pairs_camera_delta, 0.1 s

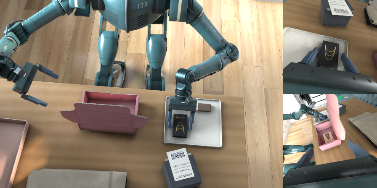R -346 -16 1249, 79 43 43, -24 87 -43, 110. L 161 132 1378, -7 96 26, -100 -8 3, 76. Base. Camera 1315, 1 -45 -90

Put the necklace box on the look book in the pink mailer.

L: position x=+0 y=+0 z=+0 grip=-5
